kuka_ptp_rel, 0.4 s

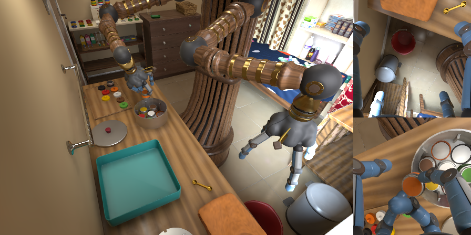R joints 33 77 -102 102 95 -91 65, 529 -82 153, -39 -4 -92, 92 9 -39, 19, tips 0 -64 179, 30 0 179, 0 -26 113, -30 1 179. L joints -2 77 81 95 -78 -100 44, 557 675 283, 0 0 -100, 70 -71 0, 195, tips 0 110 179, 110 0 179, 0 -110 179, -110 0 179. Torso joints 383. Base. Camera 1066 709 798, -53 -52 -67, -71 71 1

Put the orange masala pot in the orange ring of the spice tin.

R: PTP_REL {A1 -2.37, A2 -2.83, A3 1.93, A4 1.80, A5 -0.20, A6 4.50, A7 19.67}
R: GRIP(19.1)
